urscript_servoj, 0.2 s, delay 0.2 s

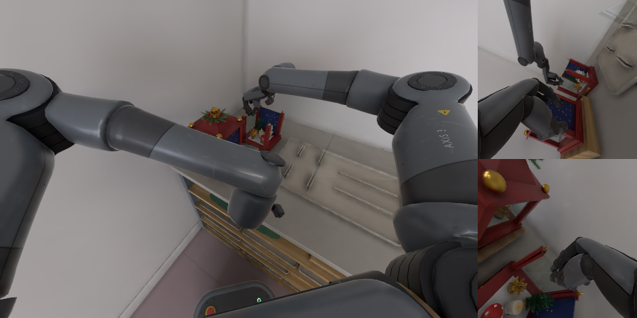R joints 91 57 -92 75 107 -37 -22, 757 -190 140, 22 -10 -97, 64 77 7, 0, tips 17 40 124, 24 55 125, 6 52 125, -14 43 56. L joints 103 30 -86 123 -149 97 -98, 457 -85 146, 61 21 -76, -74 48 -46, 17, tips 17 -23 124, 25 -69 125, 6 -44 75, -13 -40 67. Torso joints 542. Base. Camera 129 -15 517, 68 -13 -72, -18 -98 0
servoj([1.5965, 1.0032, -1.5993, 1.3100, 1.8635, -0.6524, -0.3774]) # right
rq_move(255) # right
set_thumb([0.017, 0.040, 0.124]) # right
set_index([0.024, 0.055, 0.125]) # right
set_middle([0.006, 0.052, 0.125]) # right
set_ring([-0.014, 0.043, 0.056]) # right
servoj([1.7946, 0.5277, -1.4973, 2.1420, -2.6053, 1.6866, -1.7136]) # left
rq_move(211) # left
set_thumb([0.017, -0.023, 0.124]) # left
set_index([0.025, -0.069, 0.125]) # left
set_middle([0.006, -0.044, 0.075]) # left
set_ring([-0.013, -0.040, 0.067]) # left
set_torso([0.542])
set_base([0.000, 0.000, 0.0000])

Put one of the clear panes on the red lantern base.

servoj([1.5922, 1.0002, -1.5991, 1.3069, 1.8616, -0.6493, -0.3780]) # right
rq_move(251) # right
set_thumb([0.017, 0.037, 0.124]) # right
set_index([0.024, 0.057, 0.125]) # right
set_middle([0.006, 0.055, 0.125]) # right
set_ring([-0.013, 0.043, 0.056]) # right
servoj([1.7943, 0.5280, -1.4975, 2.1415, -2.6054, 1.6857, -1.7139]) # left
set_thumb([0.017, -0.023, 0.123]) # left
set_ring([-0.013, -0.040, 0.066]) # left
set_base([0.000, 0.000, 0.0003])
